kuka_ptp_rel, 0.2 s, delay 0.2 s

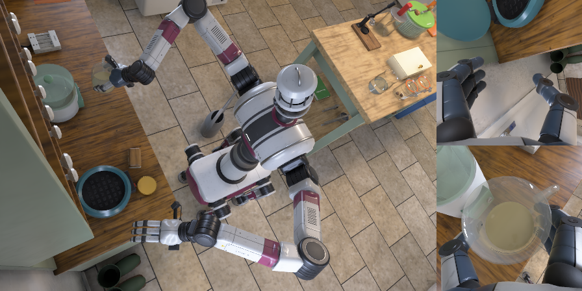R joints 146 56 30 110 63 71 13, 591 -487 116, 44 -52 -73, -76 -64 -1, 89, tips 0 -55 145, 23 47 147, 0 52 147, -23 49 147. L joints 132 43 58 99 -86 -39 29, 688 167 202, 62 -34 -71, -62 34 -71, 80, tips 0 49 145, 23 -48 146, 0 -48 147, -23 -48 147. Torso joints 198. Camera 807 235 1261, -42 -21 -88, -85 45 29

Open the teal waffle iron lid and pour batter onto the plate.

R: PTP_REL {A1 0.32, A2 -0.80, A3 1.05, A4 1.29, A5 0.37, A6 -3.47, A7 -4.35}
R: GRIP(74.9)
L: GRIP(79.8)
